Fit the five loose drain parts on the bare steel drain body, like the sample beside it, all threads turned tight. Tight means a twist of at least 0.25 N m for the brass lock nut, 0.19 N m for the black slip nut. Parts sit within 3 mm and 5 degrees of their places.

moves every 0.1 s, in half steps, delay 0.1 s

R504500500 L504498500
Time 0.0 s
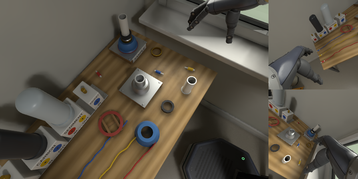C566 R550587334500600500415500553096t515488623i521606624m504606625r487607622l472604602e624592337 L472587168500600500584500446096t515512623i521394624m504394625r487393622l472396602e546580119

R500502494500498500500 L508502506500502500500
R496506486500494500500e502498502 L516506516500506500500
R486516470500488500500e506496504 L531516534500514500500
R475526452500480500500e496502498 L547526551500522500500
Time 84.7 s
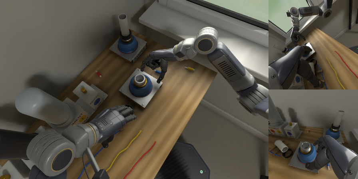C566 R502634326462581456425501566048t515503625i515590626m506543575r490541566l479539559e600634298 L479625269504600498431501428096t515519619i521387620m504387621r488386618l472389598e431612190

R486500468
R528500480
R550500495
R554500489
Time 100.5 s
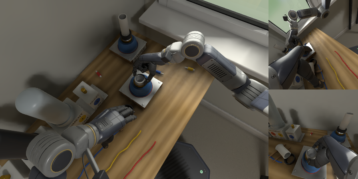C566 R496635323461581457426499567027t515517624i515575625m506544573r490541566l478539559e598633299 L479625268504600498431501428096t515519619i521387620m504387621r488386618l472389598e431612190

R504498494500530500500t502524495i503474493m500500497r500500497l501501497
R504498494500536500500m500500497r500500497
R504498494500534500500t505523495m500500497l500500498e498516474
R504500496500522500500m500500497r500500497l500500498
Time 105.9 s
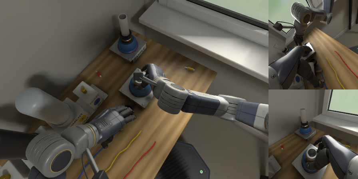C566 R496634322444581515526500596048t515503624i515591625m506543574r490541565l479539559e581640290 L478625268504600498431502428096t515519619i521387620m504387621r488386618l472389598e431612190

R504500504500468500500
R504500502500466500500
R502498502500466500500
R502498502500466500500
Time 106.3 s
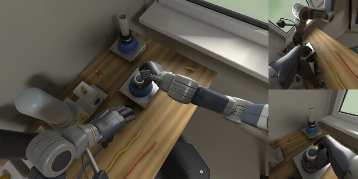C566 R496635322442582503504500600048t515503624i515590625m506544574r490541566l479539559e586641287 L479625268504600498431502428096t515519619i521387620m504387621r488386618l472389598e431612190

R502498502500466502500e526498500
R502498504500468502500
R502498504500468500500
R502498502500466500500
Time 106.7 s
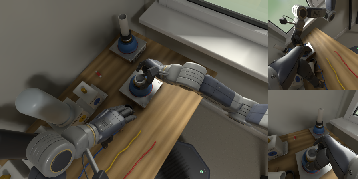C566 R496634323444581486476500597048t515503624i515590625m506544574r490541566l479539559e593641287 L479625268504600498431502428096t515519619i521387620m504387621r488386618l472389598e431612190

R502498504500466500500
R500498504500468500500
R500500502500468500500
R500498502500466500500e516482530
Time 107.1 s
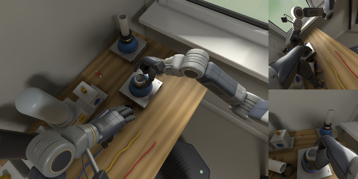C566 R496634323449582472452500588048t515503624i515590625m506544574r490541566l479539559e596638291 L479625268504600498431501428096t515519619i521387620m504387621r488386618l472389598e431612190

R500498502500466500500
R500498502500466502500
R500498500500466502500
R502498500500470500500
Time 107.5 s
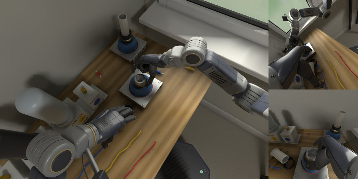C566 R496634323458581460431500573048t515503624i515590625m506544574r490541566l479539559e598634298 L479625268504600498431501428096t515519619i521387620m504387621r488386618l472389598e431612190

R514500496500482500500
R528502492
R544500495e526508480
R554498499500500500500
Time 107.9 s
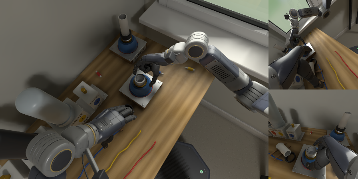C566 R502634322461581457426499567049t515503624i515591625m506544574r490541566l479539559e601634296 L479625268504600498431502428096t515519619i521387620m504387621r488386618l472389598e431612190

R556500487
R548500469
R531500454i501497501
R519500448i502495501
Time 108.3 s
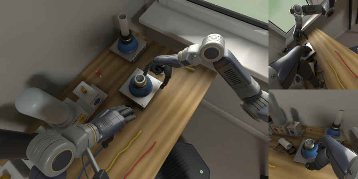C566 R512634318460581458426499568049t515503624i513592625m506544574r490541566l479539559e605638287 L479625268504600498431501428096t515519619i521387620m504387621r488386618l472389598e431612190

R522500476
R524500518i501500500
R501500556i500501500e511474550
R465500575e499460582
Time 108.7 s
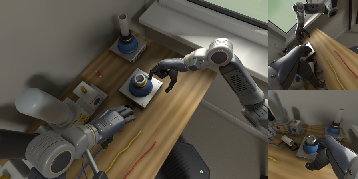C566 R514635319461581457426500567048t515503624i515589625m506544574r490541566l479539559e606638287 L479625268504600498431502428096t515519619i521387620m504387621r488386618l472389598e431612190

R429498549
R412498509
R440498479
R484498468
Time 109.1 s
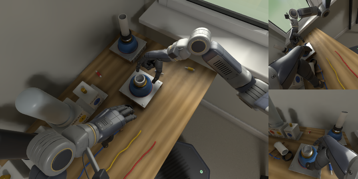C566 R500635325462582457425500567048t515504624i515590625m506544574r490541566l479539559e600632299 L478625268504600498431501428096t515519619i521387620m504387621r488386618l472389598e431612190

R526498480
R552500497
R556500489
R548500469e521516458
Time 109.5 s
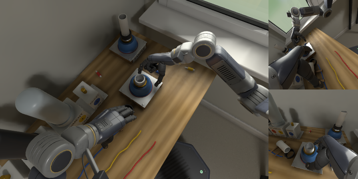C566 R508635322461581457426500567049t515504624i515592625m506544574r490541566l479539559e604636292 L479625268504600498431501428096t515519619i521387620m504387621r488386618l472389598e431612190

R531500452i500497500
R519500448
R522498474i502496500
R524500518i501500500
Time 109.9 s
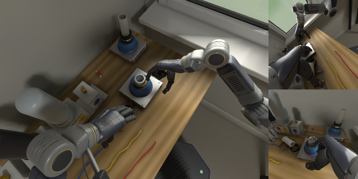C566 R513635314461581457426499567048t515504624i515589625m506544574r490541566l479539559e606640283 L479625268504600498431502428096t515519619i521387620m504387621r488386618l472389598e431612190

R501500558
R465500575
R429498549
R412498511e463472563
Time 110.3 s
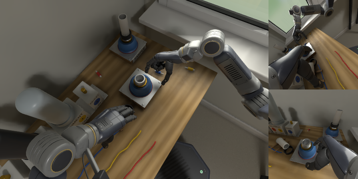C566 R507635326461581456425500567048t515504624i515590625m506544574r490541566l479539559e604634296 L479625269504600498431501428096t515519619i521387620m504387621r488386618l472389598e431612190

R440498493
R480498492
hold
hold
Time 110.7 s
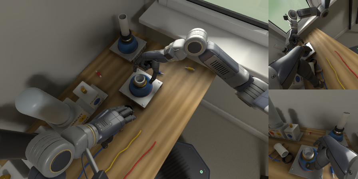C566 R499634326461582457426500567048t515504624i515590625m506544574r490541566l479539559e601632300 L479625268504600498431502428096t515519619i521387620m504387621r488386618l472389598e431612190

hold
hold
hold
hold
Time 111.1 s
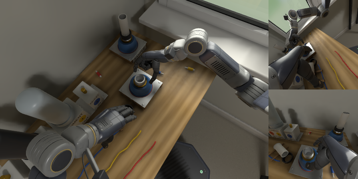C566 R499635326461581457426500567048t515504624i515590625m506544574r490541566l479539559e601632300 L479625268504600498431501428096t515519619i521387620m504387621r488386618l472389598e431612190

hold
R496498492t500510500i500490500
R490498486t500513500i500486500
R486498484t500512500i500487500
R488498486t500510500i500488500
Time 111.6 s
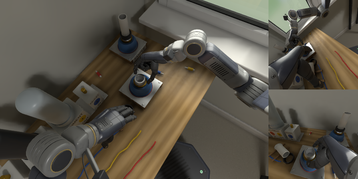C566 R497634324461581457426500567031t515515624i515577625m506544574r490541566l479539559e599632300 L479625268504600498431501428096t515519619i521387620m504387621r488386618l472389598e431612190

R494500492t500509500i500496500
Rt500501500i500497500
R500500496t501510499i501488498m500500497r500500498l500500498
Rt502518496i503479495r500500497
R500500496500502500500t502521495i503476494m500500497l501500497
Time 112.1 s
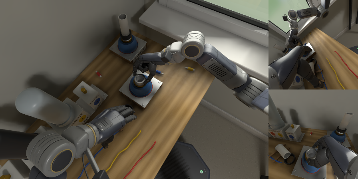C566 R496634323461581457426500567026t515518624i515574625m507544572r490541564l479539558e599632300 L479625268504600498431501428096t515519619i521387620m504387621r488386618l472389598e431612190

R502498496500514500500t502524494i503474493m500500497r500500497
R504498494500528500500m500500497r500500497l501501498
R504498494500536500500m500500497l500500498
R504500494500536500500t505523495m500500497r500500497l500500498
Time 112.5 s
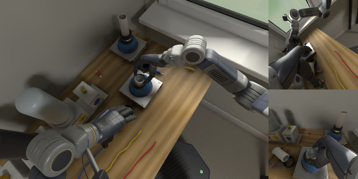C566 R496634323454581464438500579024t511520623i515575625m507544568r490541561l479540555e598635296 L479625268504600498431501428096t515519619i521387620m504387621r488386618l472389598e431612190

R504500498500524500500
Rt509522495m500500497r500501497l500501498
hold
Rt511522495m500500497r500501498l500501498
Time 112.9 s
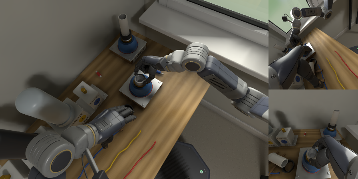C566 R496634323451581468446500584024t510520623i515575625m507544565r490541558l478541553e597637294 L479625268504600498431502428096t515519619i521387620m504387621r488386618l472389598e431612190

R502500500502504502500
R504500498502512502500
R504500496500520500500t511523495m500501499r500501499l500501499
R502500496500524500500
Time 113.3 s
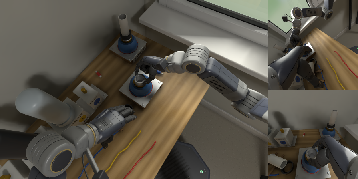C566 R496634323449581472452500588024t510520623i516574626m507544563r490542557l478541551e597638292 L479625268504600498431501428096t515519619i521387620m504387621r488386618l472389598e431612190

R502500496500524500500
hold
R498498494500506500500
Rt511524495i503476493r499501500
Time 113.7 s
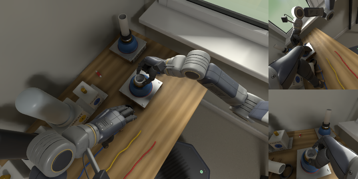C566 R497634323447582478461500592025t511519624i515573625m507545563r490542556l478542551e596639290 L479625268504600498431501428096t515519619i521387620m504387621r488386618l472389598e431612191

hold
Rt509518497i502482496r500501500
Rt503506499i500494499r501500500
Rt500499500i500501500
Rt500498500i500502500r500499500
Rt501497500i500503500
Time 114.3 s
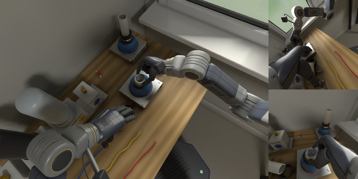C566 R497634323447582478462500592026t510518623i515575625m507545563r490543556l478542551e595639290 L479625268504600498431501428096t515519619i521387620m504387621r488386618l472389598e431612190

Rt501496500i500503500
Rt503488501i501512500m500499505r500499502l500498504
Rt503487501i500513500m500498507r500498506l500499503
Rm500499509r500500505l501498506
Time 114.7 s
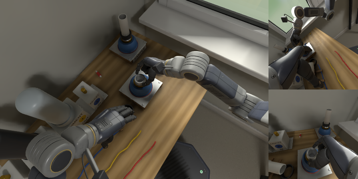C566 R496634323446581478462500592039t512510624i515584626m507544565r490541558l478541553e595639289 L479625268504600498431501428096t515519619i521387620m504387621r488386618l472389598e431612190

Rt502496500m500500506r500499503l501500503
Ri500501500m500501504r500500502l500500503
Rr500500502l500500502
R502498498m500500502r500500502
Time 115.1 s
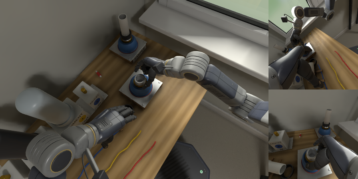C566 R496634323446581478462500593049t515503624i515590626m507544573r490541563l478540558e595639289 L479625268504600498431501428096t515519619i521387620m504387621r488386618l472389598e431612190

Rr500500502
R502496500r500500502l500500501
R510494502e508496504
R522492506e514498498
R540488513r500500501l501499501e520500492
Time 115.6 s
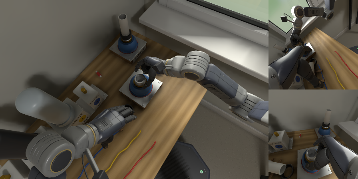C566 R498633323446581478462500592049t515503624i515590626m507543574r490541565l478540559e597639289 L479625268504600498431501428096t515519619i521387620m504387621r488386618l472389598e431612190

R558482517e526502486
R572476511e528506476
R576474499e526508468
R574476487e521510464
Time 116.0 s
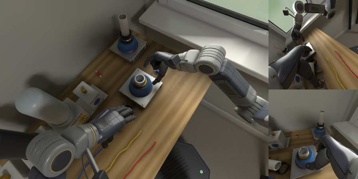C566 R511629326446581478462500593049t515503624i515591626m507543575r490541566l479539560e602640284 L479625268504600498431501428096t515519619i521387620m504387621r488386618l472389598e432612190

R566480483e517510466
R548486485
R530490490
R514496494
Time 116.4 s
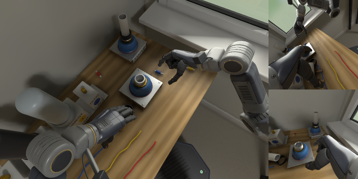C566 R523626323446581478462500593049t515503624i515591626m507543575r490541566l479539560e604642278 L479625268504600498431502428096t515519619i521387620m504387621r488386618l472389598e431612190

hold
hold
R502498500
hold
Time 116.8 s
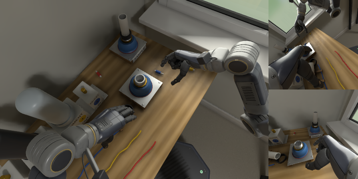C566 R524625322446581478462500593049t515503624i515591626m507543575r490541566l479539560e604642277 L479625268504600498431501428096t515519619i521387620m504387621r488386618l472389598e431612190

hold
L500502502502494504500
L500504506502488510500
L500506512502480516500
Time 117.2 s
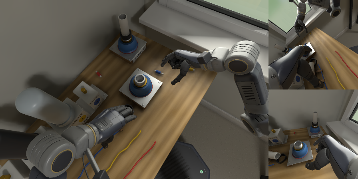C566 R524625322446581478462500593049t515503624i515591626m507543575r490541566l479539560e604642278 L478626269502600499433501426096t515519619i521387620m504387621r488386618l472389598e431612191

L500508516502474520500
L500508518502472522500
L502510518502472524500
L502510518502470524500
